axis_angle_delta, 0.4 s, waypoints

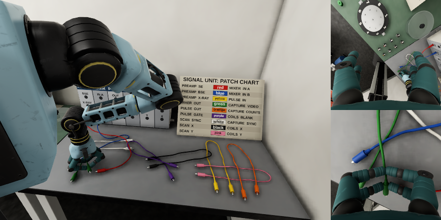R 287 -178 9, 3 0 -100, 9 -100 0, 0, tips 19 -5 107, 19 6 107, -19 11 107, -19 -11 107. L 547 106 361, 0 0 -100, 29 -96 0, 112, tips 19 66 131, 19 -66 131, -19 -66 131, -19 66 131. Base. Camera -256 -198 520, 76 -44 -48, -49 -87 3

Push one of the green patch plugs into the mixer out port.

right position: 0.0 0.0 1.7; rotation: -0.77 0.63 -0.09 0.1; thumb: 0.0 0.9 -0.7; index: 0.0 -1.4 -1.2; middle: 0.0 -1.5 -1.2; ring: 0.0 1.5 -1.2
left position: 0.0 0.0 0.0
base: 0.0 0.0 0.0
